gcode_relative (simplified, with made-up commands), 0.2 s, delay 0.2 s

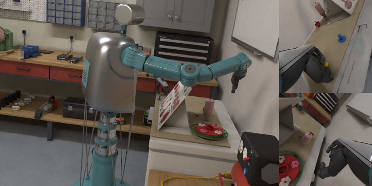R 601 -379 261, 0 0 -100, 61 79 0, 26, tips 16 18 107, 16 75 108, 6 44 74. L 493 313 13, 0 0 -100, -58 82 0, 18, tips 17 -24 107, 17 -70 108, 6 -43 74. Base. Camera -420 -1676 682, 33 90 -29, 94 -31 10

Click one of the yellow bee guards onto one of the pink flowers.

T1 G91 G1 X0.0 Y0.0 Z0.0 A0.0 B0.0 C0.0 S25.8
T2 G91 G1 X0.0 Y-0.6 Z-0.1 A0.0 B0.0 C0.0 S15.9
T2 M100 (thumb) 0.4 -2.6 0.7
T2 M100 (index) 0.2 2.9 0.5
